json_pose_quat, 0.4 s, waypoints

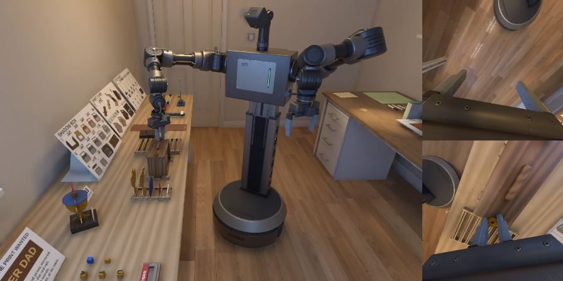R 515 -376 149, 0 0 -100, 95 -32 0, 20. L 485 320 339, 0 0 -100, -78 63 0, 110. Base. Camera 1495 437 793, -78 -41 -47, -46 89 1
{"right": {"position": [0.515, -0.376, 0.149], "rotation": [0.001, 0.812, 0.584, 0.001], "gripper": 0.020}, "left": {"position": [0.485, 0.320, 0.339], "rotation": [0.000, -0.432, 0.902, 0.003], "gripper": 0.110}, "base": [0.000, 0.000, 0.000]}

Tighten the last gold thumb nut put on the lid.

{"right": {"rotation": [0.001, 0.990, 0.143, 0.000], "gripper": 0.014}, "left": {"position": [0.485, 0.321, 0.339]}}
